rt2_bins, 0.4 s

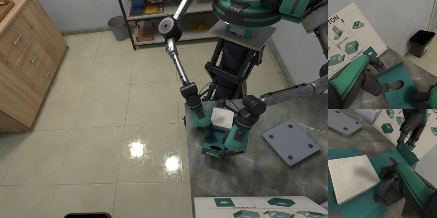R 467 134 19, -13 11 -98, 51 86 3, 52, tips 15 13 124, 23 80 125, 6 81 125, -10 40 66, -21 39 59. L 550 254 101, 9 -21 -97, -93 -37 0, 41, tips 15 -19 124, 24 -75 125, 6 -75 125, -10 -40 66, -22 -39 60. Base. Camera 854 318 834, -35 -43 -83, -65 75 -12

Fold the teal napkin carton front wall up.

0 128 128 128 128 128 128 113 128 128 128 128 128 128 128 126 128 128 128 128 128 128 128 158 140 138 130 138 127 147 128 128 128 128 128 128 128 127 128 128 128 128 128 128 128 128 128 128
